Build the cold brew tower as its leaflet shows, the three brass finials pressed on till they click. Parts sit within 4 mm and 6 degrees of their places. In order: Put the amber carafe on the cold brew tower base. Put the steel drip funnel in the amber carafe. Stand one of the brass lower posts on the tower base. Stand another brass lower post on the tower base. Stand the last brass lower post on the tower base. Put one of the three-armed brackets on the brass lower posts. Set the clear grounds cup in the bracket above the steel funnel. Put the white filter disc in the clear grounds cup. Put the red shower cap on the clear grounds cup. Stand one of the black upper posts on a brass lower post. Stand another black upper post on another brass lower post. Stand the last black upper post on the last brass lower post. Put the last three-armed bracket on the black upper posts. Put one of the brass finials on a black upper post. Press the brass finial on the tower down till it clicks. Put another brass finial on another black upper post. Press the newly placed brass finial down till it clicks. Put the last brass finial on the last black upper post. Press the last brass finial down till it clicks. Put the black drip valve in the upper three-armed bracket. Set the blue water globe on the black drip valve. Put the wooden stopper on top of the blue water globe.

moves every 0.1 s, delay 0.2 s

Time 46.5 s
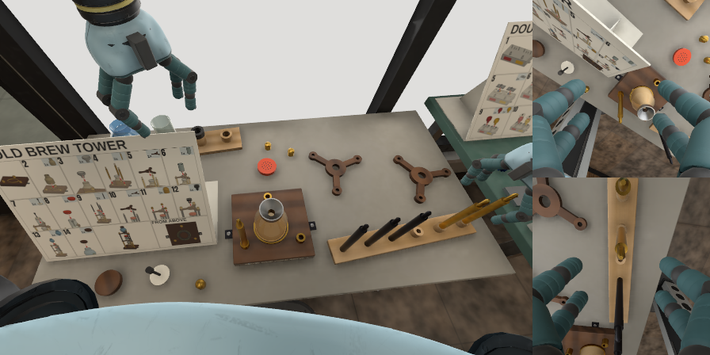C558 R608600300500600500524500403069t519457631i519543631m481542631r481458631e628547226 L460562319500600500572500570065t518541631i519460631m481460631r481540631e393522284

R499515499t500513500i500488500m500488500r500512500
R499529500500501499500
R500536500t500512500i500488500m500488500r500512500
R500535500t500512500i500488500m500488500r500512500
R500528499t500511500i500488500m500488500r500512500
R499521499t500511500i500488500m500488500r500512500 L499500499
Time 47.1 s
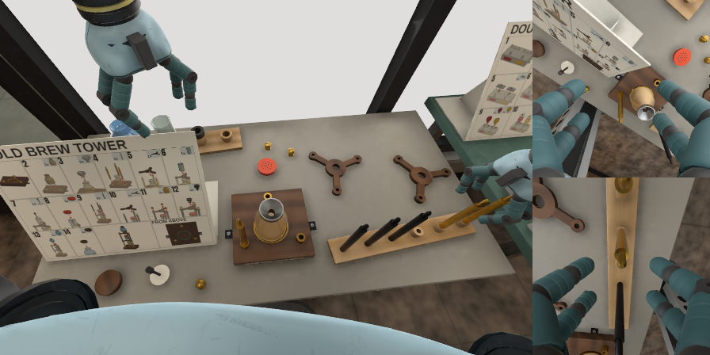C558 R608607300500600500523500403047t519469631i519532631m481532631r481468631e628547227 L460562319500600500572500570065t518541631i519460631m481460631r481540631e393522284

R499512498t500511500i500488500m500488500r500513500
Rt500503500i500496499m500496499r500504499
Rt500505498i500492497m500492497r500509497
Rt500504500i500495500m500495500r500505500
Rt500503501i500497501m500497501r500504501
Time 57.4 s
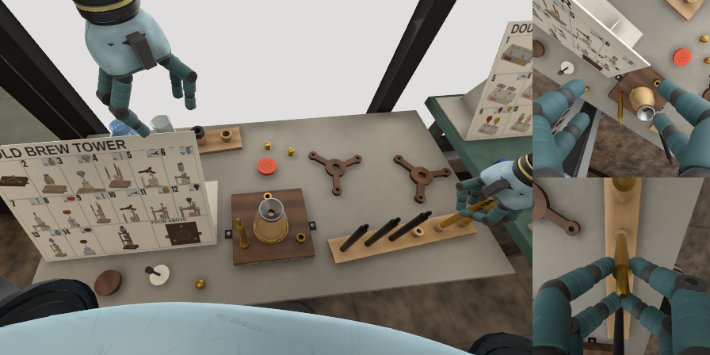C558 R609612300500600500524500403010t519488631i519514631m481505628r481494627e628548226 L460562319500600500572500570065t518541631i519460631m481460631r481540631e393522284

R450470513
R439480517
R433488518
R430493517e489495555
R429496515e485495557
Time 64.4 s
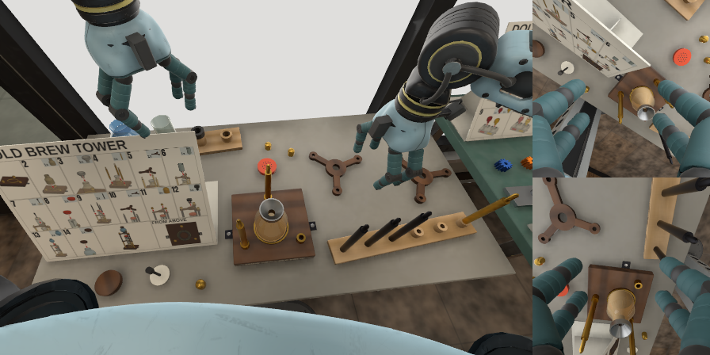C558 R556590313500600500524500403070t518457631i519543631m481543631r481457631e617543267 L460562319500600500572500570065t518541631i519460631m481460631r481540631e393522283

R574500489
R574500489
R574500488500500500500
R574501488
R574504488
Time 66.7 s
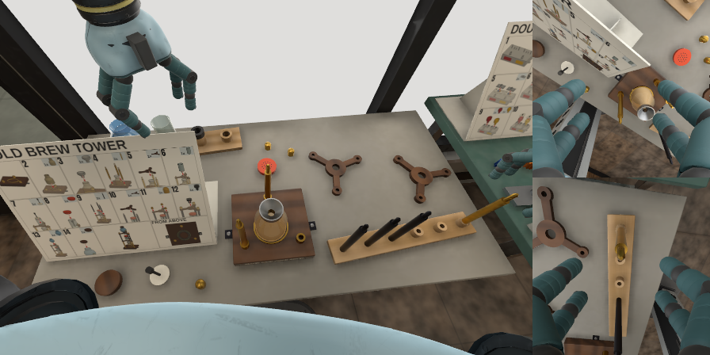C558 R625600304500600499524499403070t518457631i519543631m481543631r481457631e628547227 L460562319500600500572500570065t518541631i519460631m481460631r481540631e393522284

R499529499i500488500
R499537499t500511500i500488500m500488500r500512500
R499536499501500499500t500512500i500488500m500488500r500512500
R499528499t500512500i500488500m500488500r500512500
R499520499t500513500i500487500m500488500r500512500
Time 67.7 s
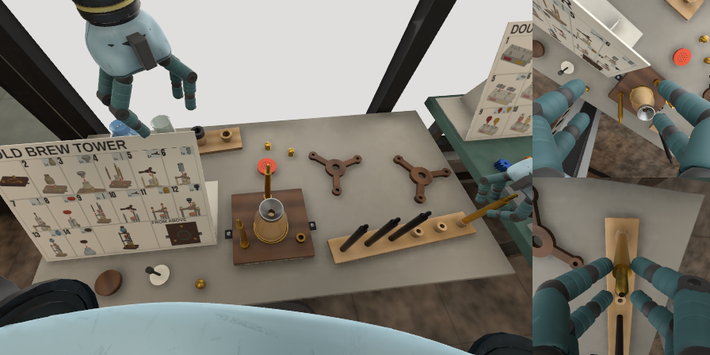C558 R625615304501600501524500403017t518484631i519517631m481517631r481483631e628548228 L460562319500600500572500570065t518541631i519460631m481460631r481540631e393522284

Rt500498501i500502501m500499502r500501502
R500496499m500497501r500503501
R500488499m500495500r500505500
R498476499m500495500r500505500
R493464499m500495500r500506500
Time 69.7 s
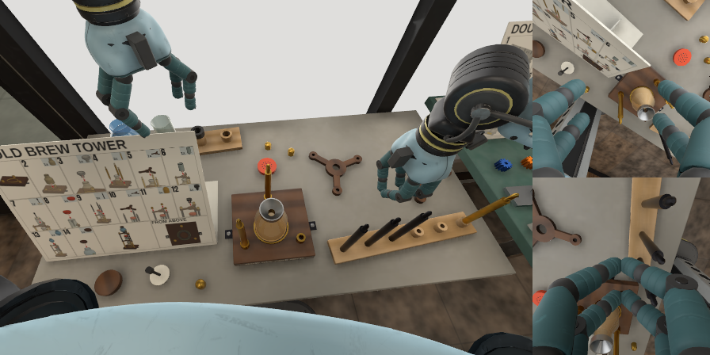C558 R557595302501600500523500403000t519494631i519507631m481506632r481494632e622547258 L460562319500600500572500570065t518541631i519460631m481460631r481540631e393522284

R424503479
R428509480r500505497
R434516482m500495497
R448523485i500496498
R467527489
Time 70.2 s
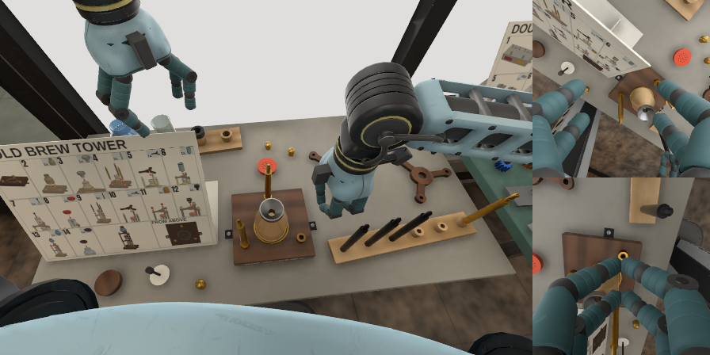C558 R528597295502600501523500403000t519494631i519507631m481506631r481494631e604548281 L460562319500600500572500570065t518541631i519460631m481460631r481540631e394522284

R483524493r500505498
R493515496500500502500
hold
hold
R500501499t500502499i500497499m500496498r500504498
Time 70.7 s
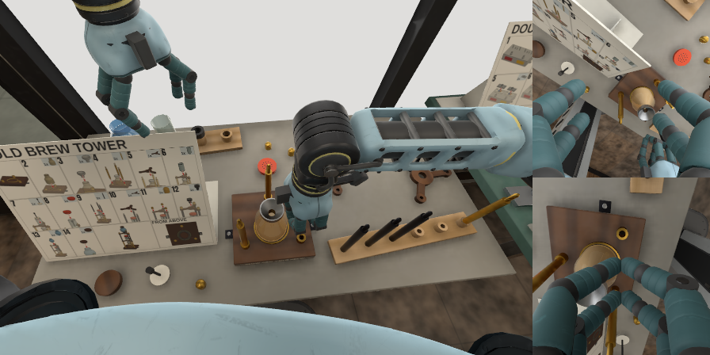C558 R517605292501600500523500403000t519494631i519507630m481506631r481494631e593553289 L460562319500600500572500570065t518541631i519460631m481460631r481540631e394522284

hold
R502499499t500501499
R508496498t500492501i500507501m500506501r500493501
R517492498t500475502i500524502m500525502r500474502e515493491
R530486497t500465501i500535501m500536501r500464501e529489482
R543480496t500472499i500531499m500533499r500468499
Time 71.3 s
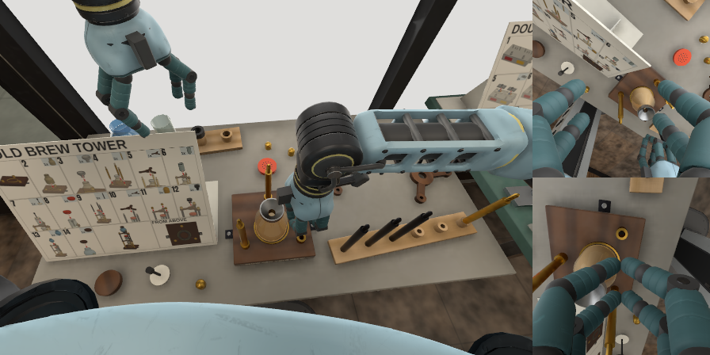C558 R518605292500600500524500403004t519490631i519509631m481509631r481491631e594553288 L460562319500600500572500570065t518541631i519460631m481460631r481540631e394522283

R556477497t500484498i500519498m500520498
R565477499
R571481501m500502499r500497499
R574484503i500501500
R576488506r500501500
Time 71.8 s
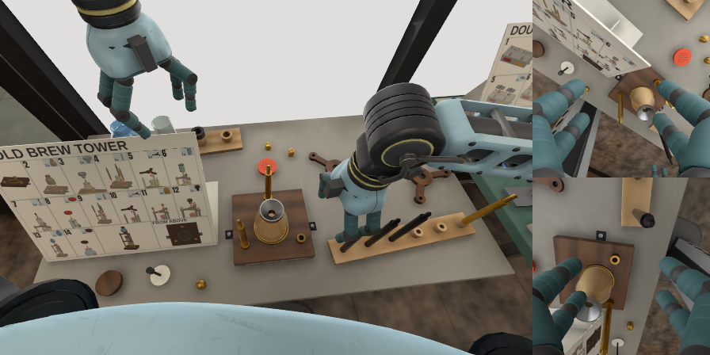C558 R537598292499600501524501403071t519457631i519543631m481544631r481456631e610549276 L460563319500600500572500570065t518541631i519460631m481460631r481540631e393522284

R576490507
R577491508t500501500i500499500
R577492509m500499500r500501500
R577493509
R577494510
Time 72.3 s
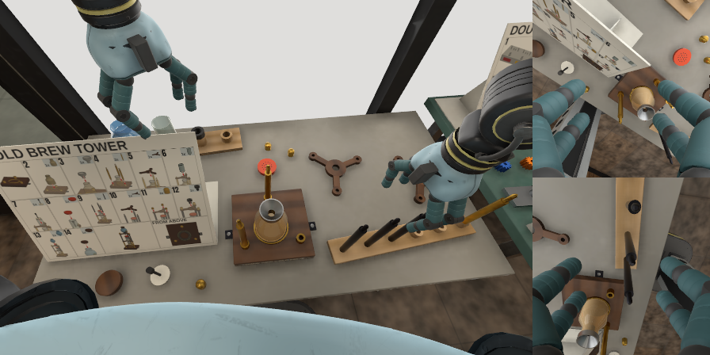C558 R567593295499600500524501403071t519457631i519544631m481544631r481456631e625547249 L460563319500600500572500570065t518541631i519460631m481460631r481540631e393523284

R577496510
R577497510
R577500510
R576503510
R571509510
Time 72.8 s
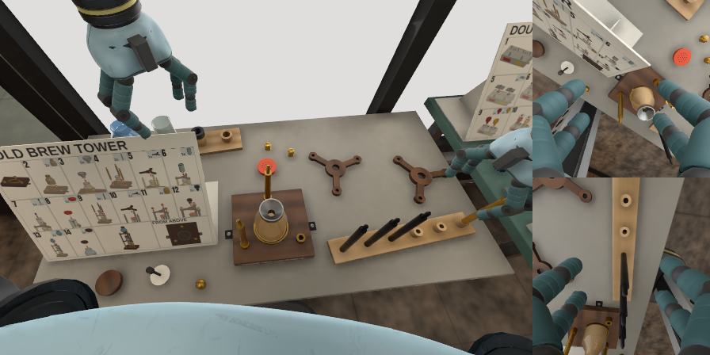C558 R598592300499600500524500403070t519457631i519543631m481543631r481457631e628546231 L460563319500600500572500570065t518541631i519460631m481460631r481540631e393523284

R563515508
R545521505
R526524502
R512519501
R504511500
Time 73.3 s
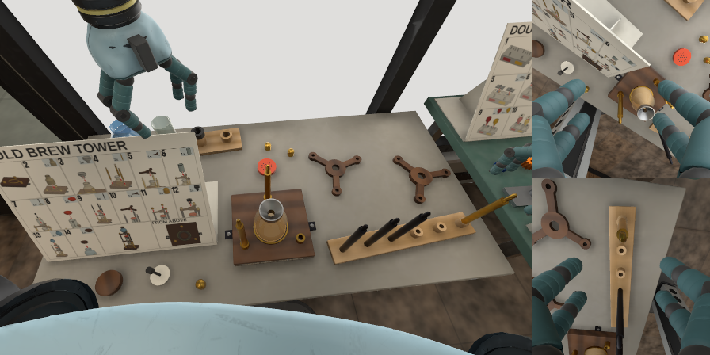C558 R622597303499600500524500403070t519457631i519543631m481543631r481457631e628546227 L460563319500600500572500570065t518541631i519460631m481460631r481540631e393522284

hold
hold
hold
hold
R499514499500500499500t500512500i500488500m500488500r500512500
R499528499
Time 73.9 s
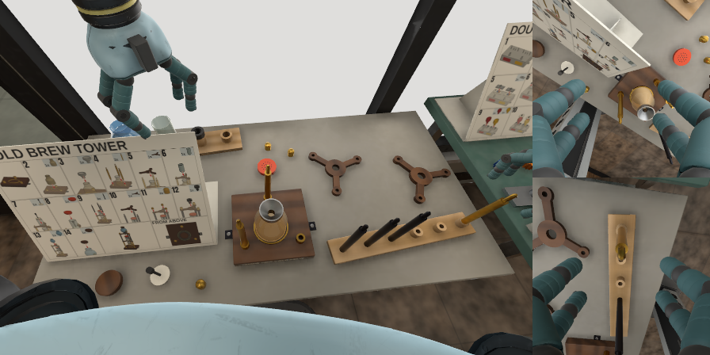C558 R625601304500600500524500403070t519457631i519543631m481543631r481457631e628546227 L460563319500600500572500570065t518541631i519460631m481460631r481540631e393522284

R499536498t500512500i500488500m500488500r500512500
R500535499t500512500i500488500m500488500r500512500
R500528498t500512500i500488500m500488500r500512500
R499520499t500512500i500488500m500488500r500512500
R499512499t500512500i500488500m500488500r500512500
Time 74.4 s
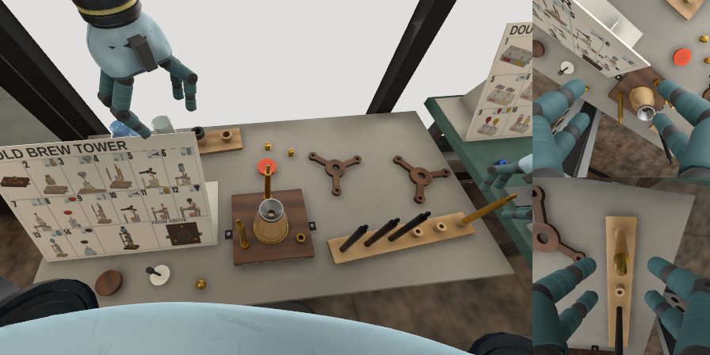C558 R625611304500600500524499403043t519472631i519530631m481530631r481470631e628547228 L460563319500600500572500570065t518541631i519460631m481460631r481540631e393522284

Rt500505500i500489500m500489500r500512500
Rt500505500i500495500m500495500r500505500
Rt500501500i500497500m500497500r500503500
Rt500507497i500492496m500492496r500507496
Rt500512495i500483492m500484493r500516493
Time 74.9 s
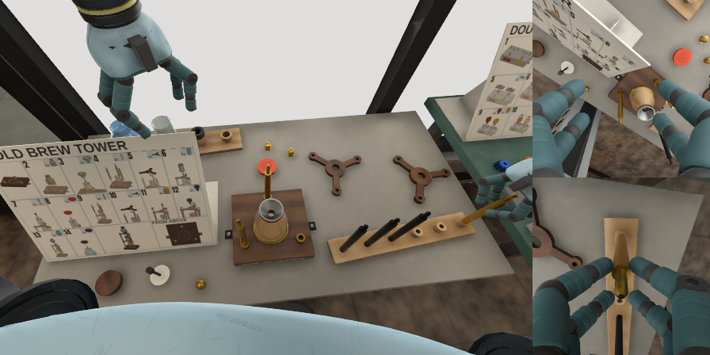C558 R625616304500600500524500403014t519485631i519515632m481514631r481486631e628548228 L460563319500600500572500570065t518541631i519460631m481460631r481540631e393522284

R499498499t500516493i500477488m500479489r500521489
R499496499m500485492
R499493499t500515493i500476488m500486492
R499488499
R499484499
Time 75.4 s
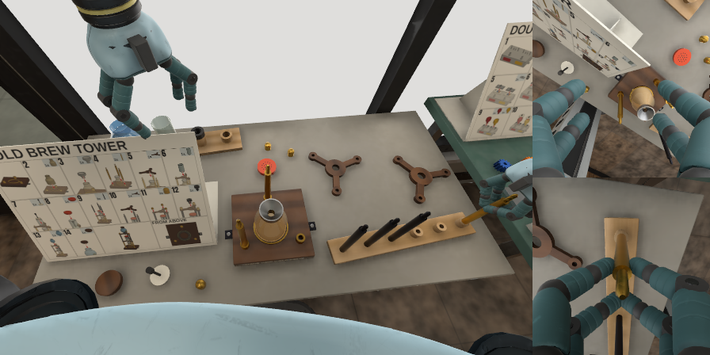C558 R625616304500600500524500403010t519488630i519514631m481505628r481494628e628548228 L460563319500600500572500570065t518541631i519460631m481460631r481540631e393522284

R499482499
R500484499
R499489499
R499494499
hold
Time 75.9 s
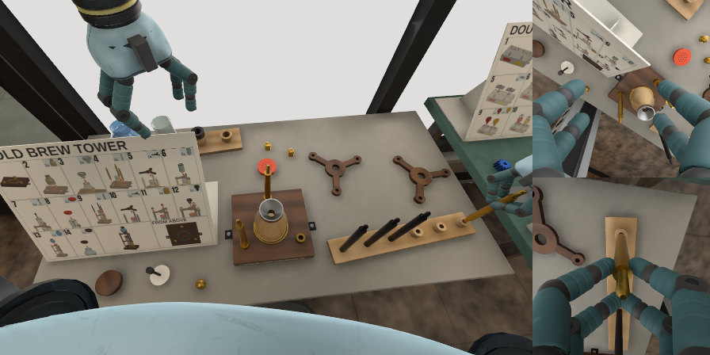C558 R625611304501600500524500403010t519488630i519514631m481505628r481494628e628547227 L460563319500600500572500570065t518541631i519460631m481460631r481540631e393522284

hold
hold
R498491499
R494484499
R482477500
R468475500
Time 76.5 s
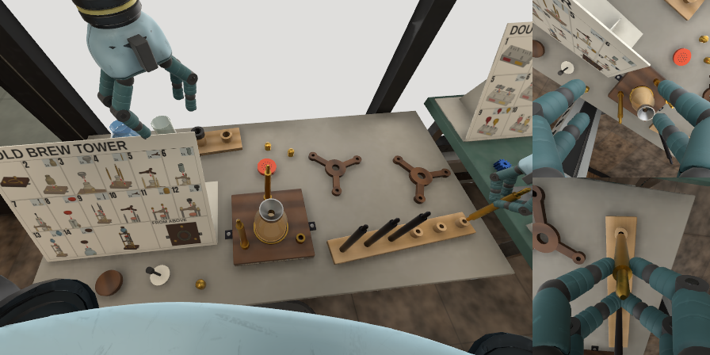C558 R625609304500600500524500403010t519488630i519514631m481505628r481494628e628547227 L460563319500600500572500570065t518541631i519460631m481460631r481540631e393522284

R452477501
R440481500
R432487500
R429491500
R428494499
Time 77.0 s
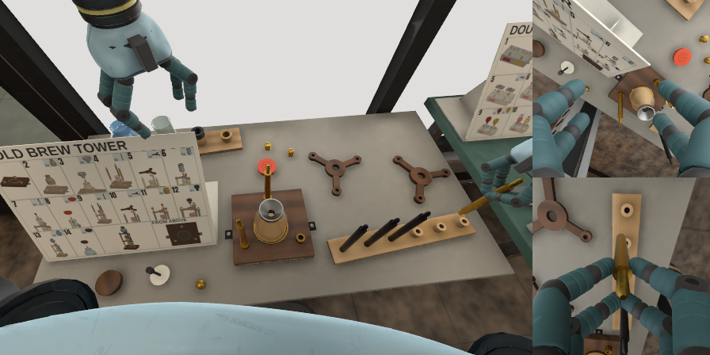C558 R611600304501600500524500403010t519488630i519514631m481505628r481494628e628547229 L460563319500600500572500570065t518541631i519460631m481460631r481540631e393522284

R427495498
R427496496e493505542
R427496495
R427497493
R427497491
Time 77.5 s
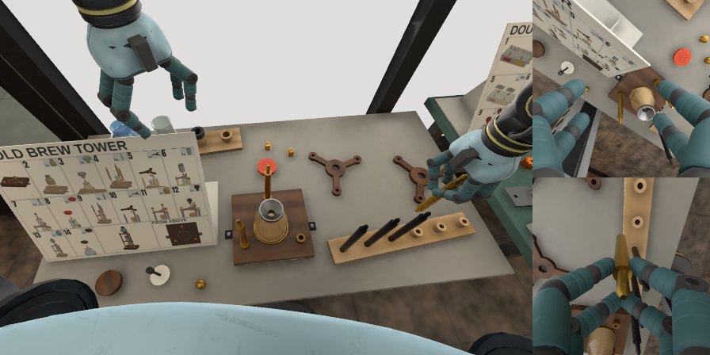C558 R583598304501600500523500403010t519488630i519514631m481505628r481494628e627549242 L460563319500600500572500570065t518541631i519460631m481460631r481540631e393522284

R428498488
R428498487
R428499485
R429500483
R429502482e454505552
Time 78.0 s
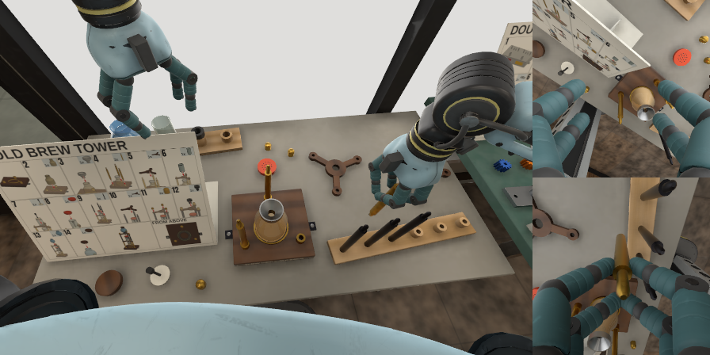C558 R554597301502600500524500403010t519488630i519514631m481505628r481494628e619552263 L460563319500600500572500570065t518541631i519460631m481460631r481540631e393522284

R430506482e451505548
R436512484e450506541
R445519485
R462523489
R479524493500500502500
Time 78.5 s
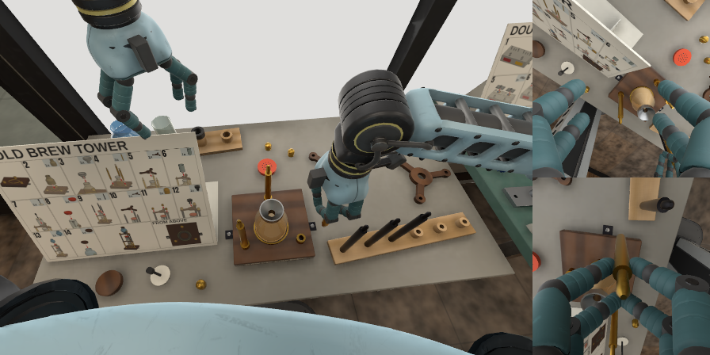C558 R527598295502600500524500403010t519488630i519514631m481505628r481494628e601554284 L460563319500600500572500570065t518541631i519460631m481460631r481540631e394522284

R491518496
hold
hold
hold
hold
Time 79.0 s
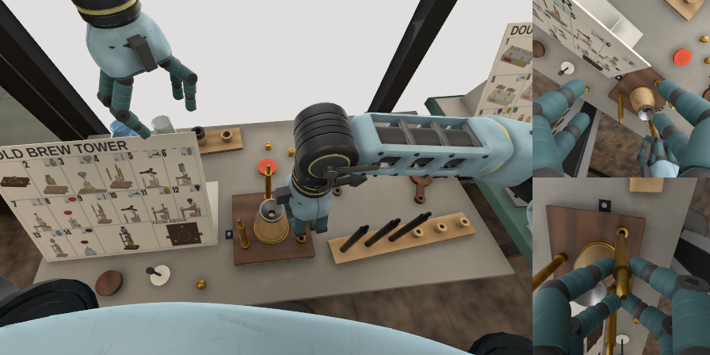C558 R517606292500600500523500403010t519488630i519514631m481505628r481494628e593558288 L460563319500600500572500570065t518541631i519460631m481460631r481540631e394522284

hold
hold
R501500499
R502500499
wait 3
R501502499500500499500
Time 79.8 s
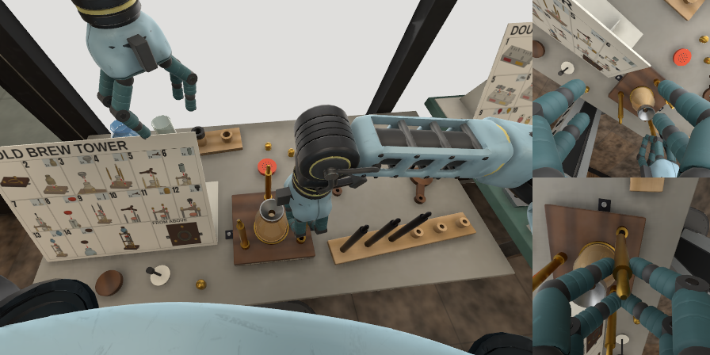C558 R517607292500600500524500403010t519488630i519514631m481505628r481494628e593558288 L460563319500600500572500570065t518541631i519460631m481460631r481540631e394522284

R501505499499500499500
R501508499
R501509499
R501511499
R501512499
R501512499
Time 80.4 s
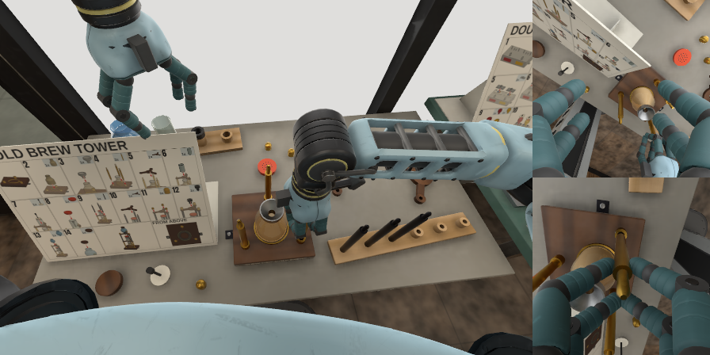C558 R518609292501600499524499403010t519488630i519514631m481505628r481494628e593559288 L460563319500600500572500570065t518541631i519460631m481460631r481540631e394522284

R501511499
hold
R500504499500500500500
hold
hold
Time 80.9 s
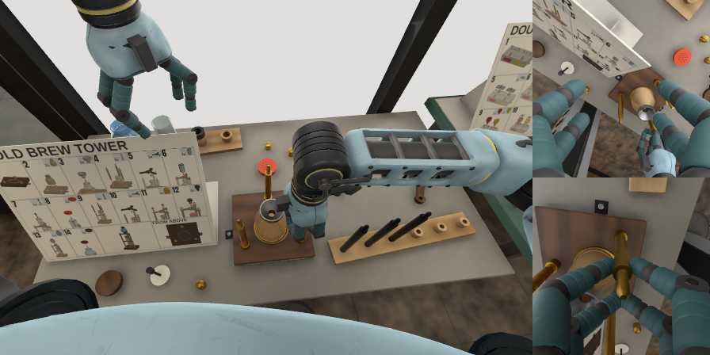C558 R518614292501600499524499403010t519488630i519514631m481505628r481494628e593561287 L460563319500600500572500570065t518541631i519460631m481460631r481540631e394522284

hold
R501500499t500507498i500487495m500493497r500507497
Rt500499500i500499500m500499500r500499500
R501499499t500498500i500502500m500502500r500498500
R500497499t500496500i500504500m500504500r500496500
R500490499t500490500i500511500m500513501r500489501
R500481499t500476500i500523500m500526503r500475503
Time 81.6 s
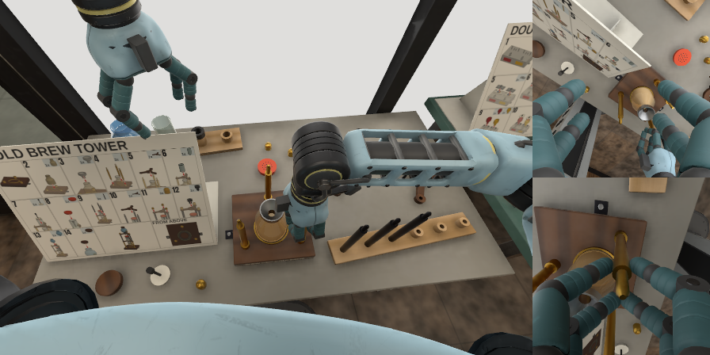C558 R518614292501600499524498403014t519486630i519516631m481507628r481492628e593561287 L460563319500600500572500570065t518541631i519460631m481460631r481540631e394522284

R500467498t500472500i500527500m500533503r500467503
R500456498m500527502r500473502
R503451503500498500500t500490500r500483500
R509455511500495500500e506471500
R519472526500492500500e514473494
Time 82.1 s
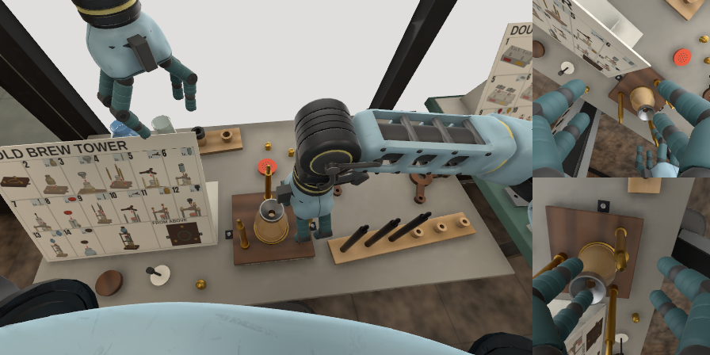C558 R518603292501600499524499403070t519456631i519542631m481540632r481460632e593557288 L460563319500600500572500570065t518541631i519460631m481460631r481540631e394522284

R529490540500489500500m500502500e519483489
R535509550500485500500r500499500
R538521554500482500500
R538531555501480500500
R538537555502479500500
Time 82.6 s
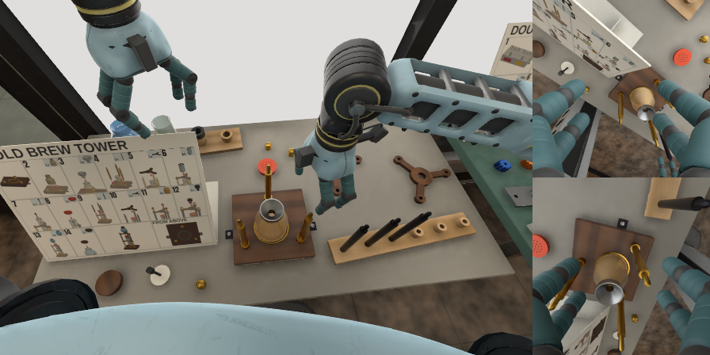C558 R526596306501600498537498407074t519455631i519545631m481544632r481456631e598549286 L460562319500600500572500570065t518541631i519460631m481460631r481540631e394522284

R536541553502478500500
R535544552502478500500
R533546551502478500500
R532548550502479500500
R531551548502481500500
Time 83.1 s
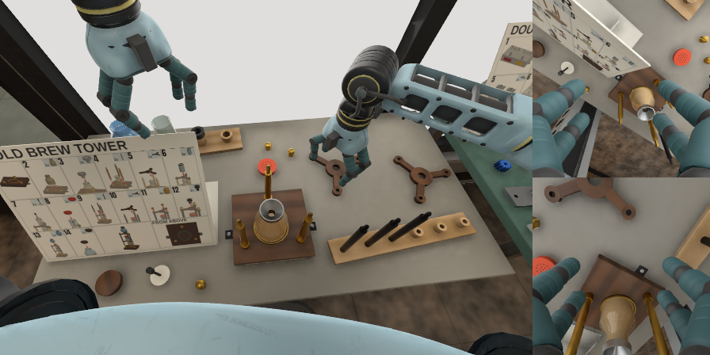C558 R540611328500600498563499422074t519455631i519545631m481545632r481455631e602555283 L460562319500600500572500570065t518541631i519460631m481460631r481540631e393522283

R530553545502483500500
R525554539502487500500
R520554531502491499500
R513547519
R507537509
